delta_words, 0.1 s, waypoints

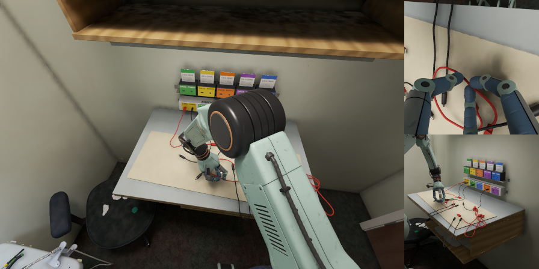R 75 698 337, 46 86 -21, -78 50 37, 10, tips 0 -23 147, 8 1 143, -7 1 143. Base. Head 8 50. Camera 1555, 0 77 64, 100 0 0

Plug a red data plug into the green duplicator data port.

R right 1 near 1 tipaway 0 close 10t500500500i491499495m509498495 B500500500 E498501
